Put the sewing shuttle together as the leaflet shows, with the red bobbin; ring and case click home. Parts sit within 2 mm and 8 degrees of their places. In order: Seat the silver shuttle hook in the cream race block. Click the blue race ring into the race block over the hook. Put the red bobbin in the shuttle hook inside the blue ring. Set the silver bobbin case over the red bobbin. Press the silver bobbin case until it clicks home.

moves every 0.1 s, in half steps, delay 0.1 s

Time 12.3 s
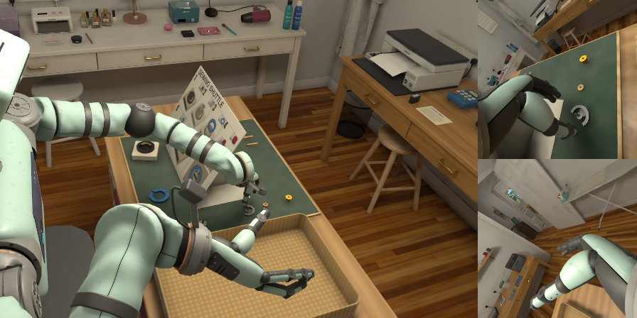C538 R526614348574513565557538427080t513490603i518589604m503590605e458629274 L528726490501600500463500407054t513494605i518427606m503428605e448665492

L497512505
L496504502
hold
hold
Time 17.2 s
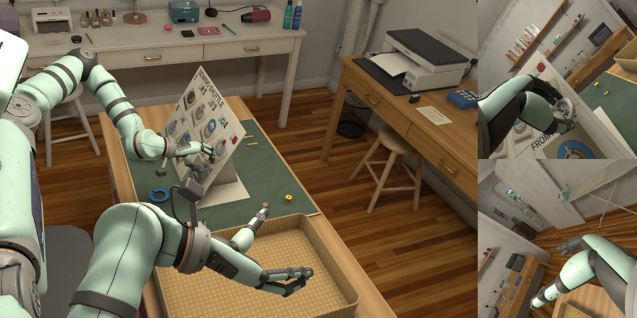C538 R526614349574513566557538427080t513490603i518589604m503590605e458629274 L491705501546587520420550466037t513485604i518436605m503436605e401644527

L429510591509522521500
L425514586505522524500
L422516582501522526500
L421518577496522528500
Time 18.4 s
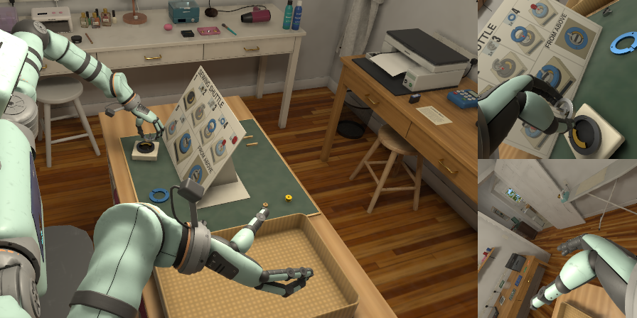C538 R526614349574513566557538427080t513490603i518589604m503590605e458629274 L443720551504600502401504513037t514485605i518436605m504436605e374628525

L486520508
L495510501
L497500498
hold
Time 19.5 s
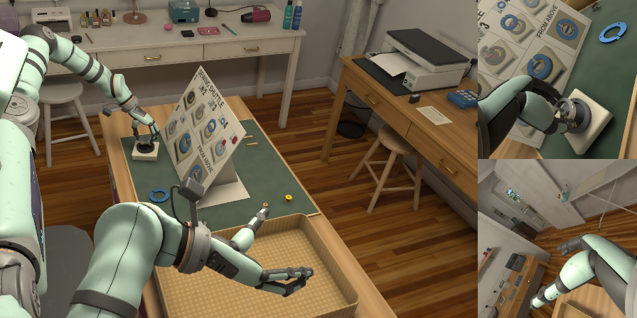C538 R526614349574513565557538427080t513490603i518589604m503590605e458628274 L439725554500600500401500517037t514485605i518436605m504436605e377631526

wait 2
L499500497500506500500
L498504496501510498500
L498508496501514498500
L498512496502518497500
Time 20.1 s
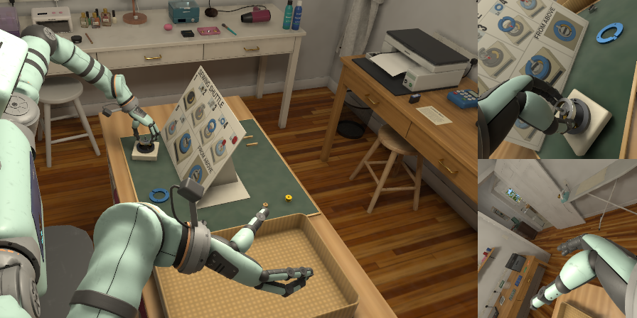C538 R526614349574513565557538427080t513490603i518589604m503590605e458628274 L439726554501600500402500521037t514485605i518436605m504436605e378632527

L498512496502514497500t499487497
L498510496501508498500
L498510496
L499506497
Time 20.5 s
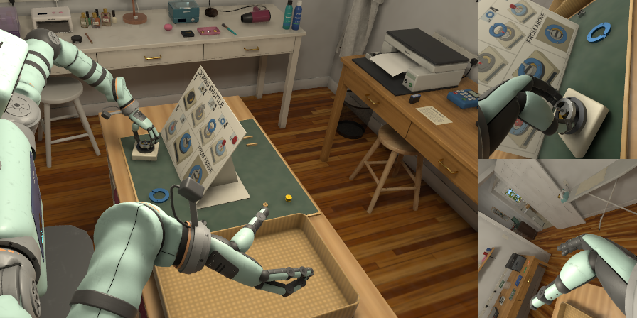C538 R526614349574513566557538427080t513490603i518589604m503590605e458629274 L439729553502600501405502530037t513485604i518436605m504436605e380634527

L498500499
L498498499t501490499i499506499m500505499
Lt500497500i500502500m500502500
Lt500501500i500499500m500499500
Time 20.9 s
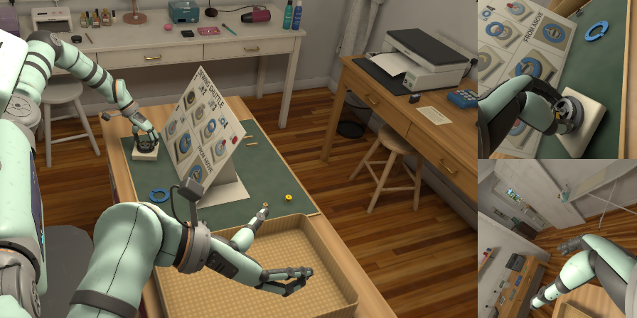C538 R526614349574513566557538427080t513490603i518589604m503590605e458629274 L439730553502600501405502531037t512485604i518436605m504436605e380635527

Lt500501500i500498500m500498500
Lt500501500i500498500m500498500
Lt500502500i500498500m500497500
Lt500505500i500495500m500495500
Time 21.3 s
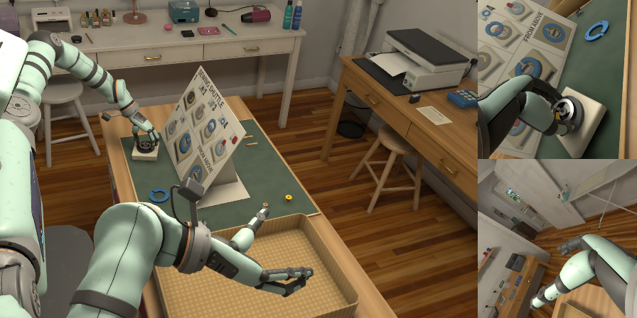C538 R526614349574513565557538427080t513490603i518589604m503590605e458628274 L439731553502600501405502531041t512488604i518434606m504434606e380635528

Lt500504500
Li500497500
hold
hold
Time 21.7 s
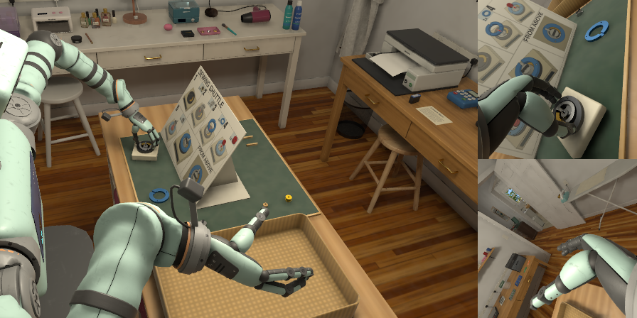C538 R526614349574513565557538427080t513490603i518589604m503590605e458628274 L439730553502600501405502531049t512491604i518430606m503430606e380635527

L498486499
L498476499
L498472499
L498476496
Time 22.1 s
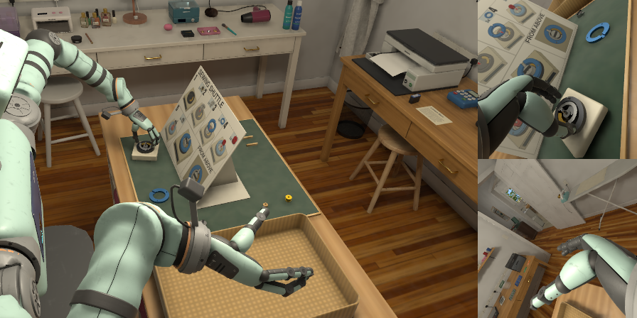C538 R526614349574513565557538427080t513490603i518589604m503590605e458628274 L439728553502600501405502531050t512492604i518430606m503430606e379634527

L499486497
hold
hold
hold
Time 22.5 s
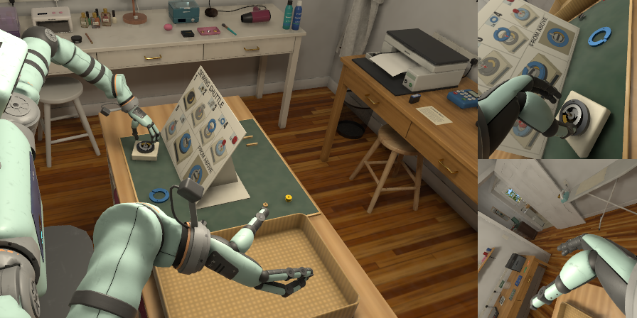C538 R526614349574513565557538427080t513490603i518589604m503590605e458628274 L439726553502600501405502531050t512492604i518430606m503430606e378633527

Lt500493500i500505500m500506500
Lt500488500i500511500m500511500
Lt501496500i500501500m500501500
Lt501492499i500504499m500502499
Lt500498500i500504500m500504500
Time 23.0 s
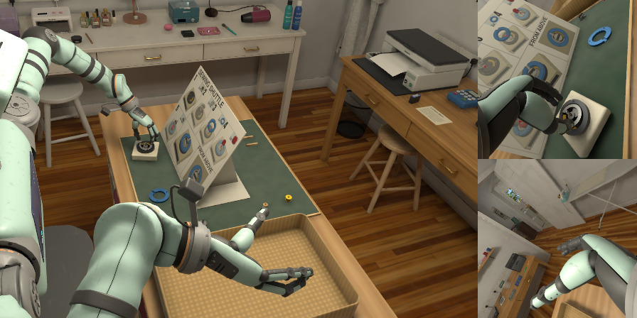C538 R526614349574513565557538427080t513490603i518589604m503590605e458628274 L439726553502600501405502531035t512484605i518437606m504437606e378633527

Lt500497500m500506500
Lt500498500i500504500m500505500
Lt500496499i500503499m500501499
Lt500491498i500506498m500502499
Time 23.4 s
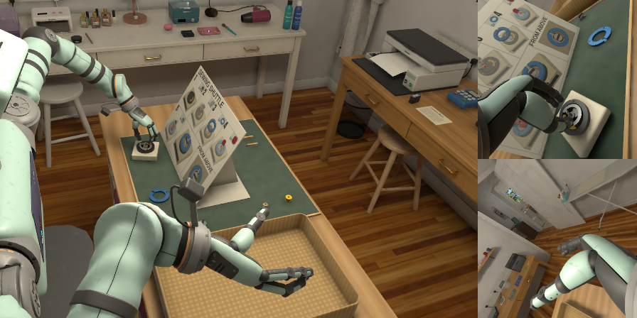C538 R526614349574513565557538427080t513490603i518589604m503590605e458628274 L439726553502600501405502531029t513481604i518440606m504440605e378633527

Lt500501500i500501500m500501500
L498500499499500502500t500497500i500503500m500502500
L499506497498500503500t501494499i500505499m500504499
L499512497498500503500t500502501i500498501m500500501
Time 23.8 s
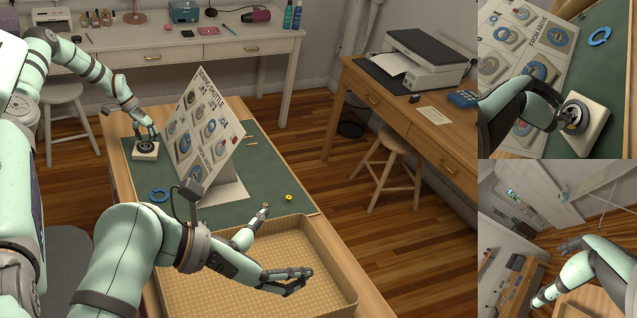C538 R526614349574513565557538427080t513490603i518589604m503590605e458628274 L439726553502600501405501531023t513478604i518444605m504442605e379633527

L499512497i500496501m500499501
L499506497m500498501
L498500499
hold
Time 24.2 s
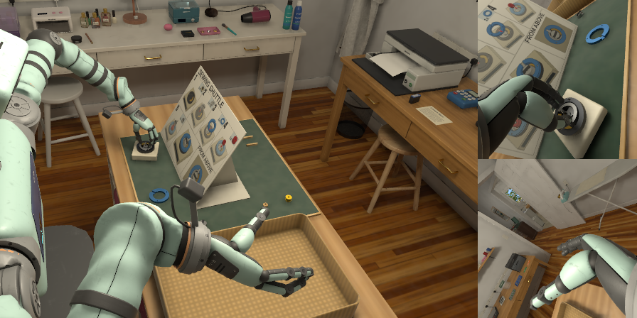C538 R526614349574513566557538427080t513490603i518589604m503590605e458629274 L440729553500600500405500531024t513479604i518442605m504442606e380634527

hold
Lt500502500
hold
L498500499
hold
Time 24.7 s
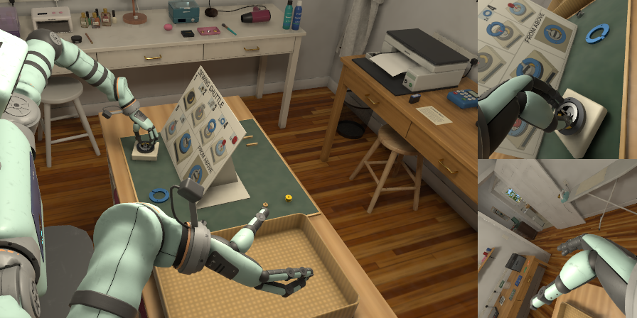C538 R526614349574513566557538427080t513490603i518589604m503590605e458628274 L439729553500600500405500531025t513479604i518442606m504442606e380634527

L498500499t499502500
L498502499500498500500
L498502499500496500500
L499502497500494500500
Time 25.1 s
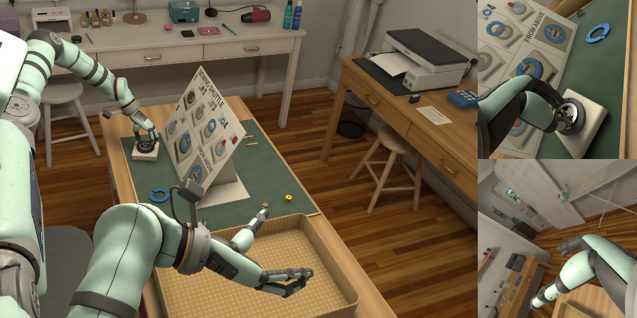C538 R526614348574513566557538427080t513490603i518589604m503590605e458628274 L440729553500600500404500530026t513480604i518442606m504442606e381634527

L499500497500492500500
L498498499500492500500t500500501
L498498496500492500500t500499500
L498500496500494500500
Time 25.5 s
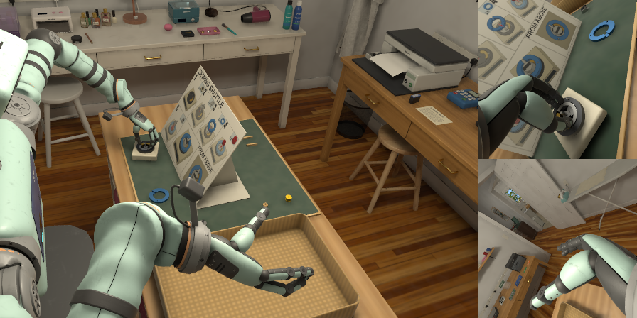C538 R526614349574513565557538427080t513490603i518589604m503590605e458629274 L440730553500600500403500524027t512481605i518442606m504442605e380634527

hold
hold
hold
L498482499t500505500i500495500m500494500
L498468499t500511500i500489500m500489500
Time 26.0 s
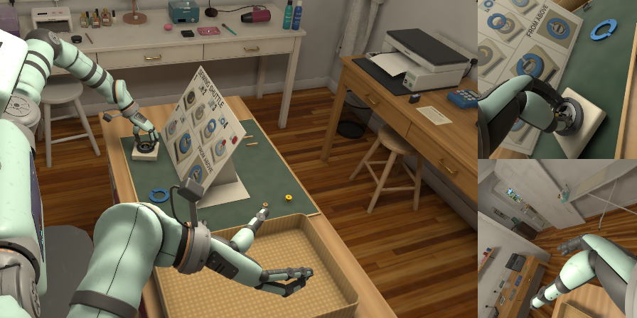C538 R526614349574513566557538427080t513490603i518589604m503590605e458628274 L440730553500600500403500522026t513480604i518442606m504442605e380634527

L499466497t500511500i500489500m500489500
L499470497
L499482497
L498492499
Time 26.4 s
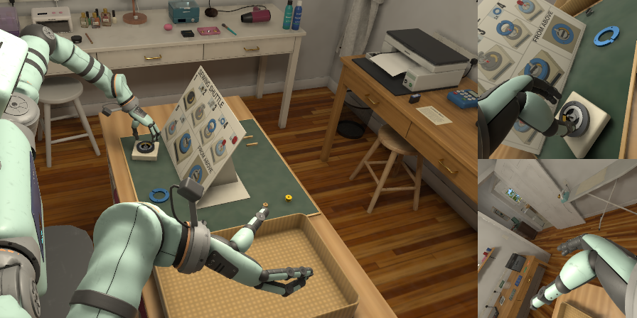C538 R526614349574513565557538427080t513490603i518589604m503590605e458628274 L440724552500600500403500522047t512490604i518431606m503431606e377631526

hold
hold
L487488495504496498500t500502500i500498500m500498500
L474480489509492496500t500508500i500492500m500492500
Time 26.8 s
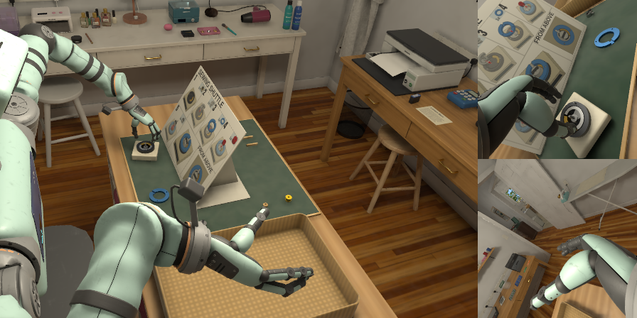C538 R526614349574513565557538427080t513490603i518589604m503590605e458628274 L439723552500600501402500521050t512492604i518430606m503430606e375630526

L467476485510492494500t500512500i500488500m500488500
L465476484511490493500
L467476485511490493500
L470478485510490494500
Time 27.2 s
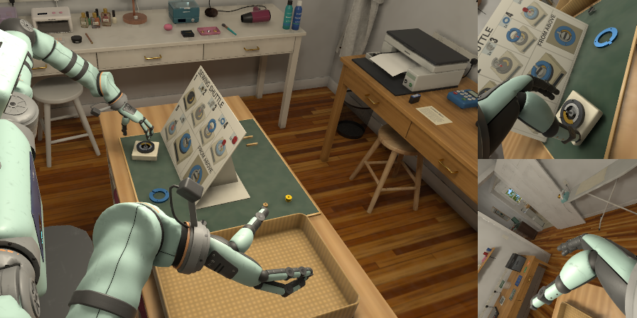C538 R526614349574513566557538427080t513490603i518589604m503590605e458629274 L432719550504600509401503515071t512503604i518418606m503419606e366626523

L473476475507488495500
L477470464506484494500
L480468458507482492500
L484468456506484494500
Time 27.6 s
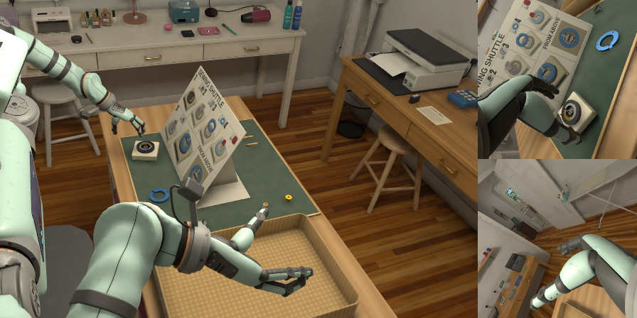C538 R526614349574513565557538427080t513490603i518589604m503590605e458628274 L427714544507598516400507504074t512504604i518418606m503418606e354623517

L499476453500486496500
L518488453497488498500
L526494451494488499500
L529498450494490499500
